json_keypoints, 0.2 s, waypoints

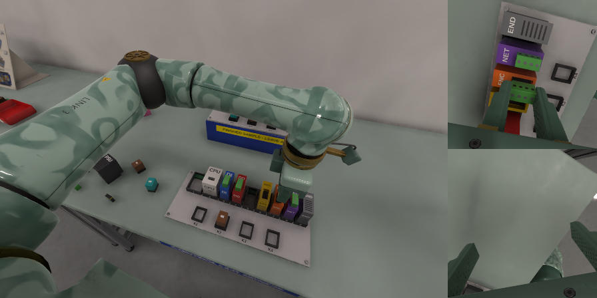R 452 -470 250, 0 0 -100, -70 -71 0, 110. L 410 -17 110, -1 1 -100, -100 -6 0, 27. Base. Head 22 47. Camera 158 29 481, 64 26 -73, 37 -93 0
{"right": {"points": [452.3, -470.2, 370.4, 498.0, -423.6, 250.5, 406.4, -515.8, 250.2]}, "left": {"points": [410.6, -18.0, 230.4, 386.6, -18.7, 110.6, 433.3, -15.7, 110.3]}, "base": [0.0, 0.0, 0.000], "head": [0.381, 0.813]}

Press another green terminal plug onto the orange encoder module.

{"right": {"points": [452.2, -469.5, 370.7, 497.9, -423.0, 250.9, 406.2, -515.2, 250.6]}, "left": {"points": [410.8, -16.7, 228.1, 400.5, -17.1, 108.1, 420.5, -15.8, 108.0]}, "base": [0.0, -0.1, 0.000]}
